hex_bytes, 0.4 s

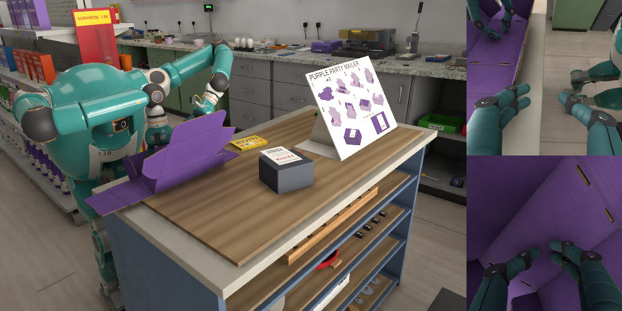R -232 480 985, 5 99 -11, 100 -5 2, 15, tips 0 -16 145, 12 16 146, -12 16 146. L -184 457 1221, -50 72 -48, -69 0 72, 43, tips 0 30 145, 12 -30 147, -12 -29 146. Base. Camera 513, -2 41 91, 100 5 0

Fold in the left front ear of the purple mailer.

801801804800800800DFF8007F88108008008008008008009286A49498099357F3A8B800800800800800800800800800800800800
